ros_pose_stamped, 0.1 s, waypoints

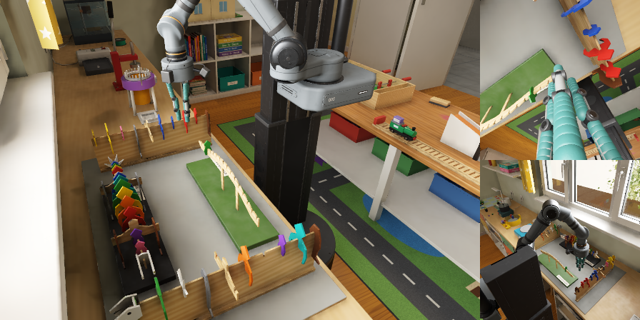R -110 -432 203, 1 2 -100, -99 -15 -1, 24. Base. Camera 898 -714 710, -74 37 -56, 44 90 0
pose: {position: {x: -0.1102, y: -0.4324, z: 0.2032}, orientation: {x: -0.758, y: 0.652, z: 0.001, w: 0.010}}
gripper: {position: 0.0237}
base: {forward: 0.0000, left: 0.0000, turn_left: 0.000}

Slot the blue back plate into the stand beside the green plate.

pose: {position: {x: -0.1491, y: -0.4460, z: 0.2030}, orientation: {x: -0.667, y: 0.745, z: -0.001, w: 0.006}}
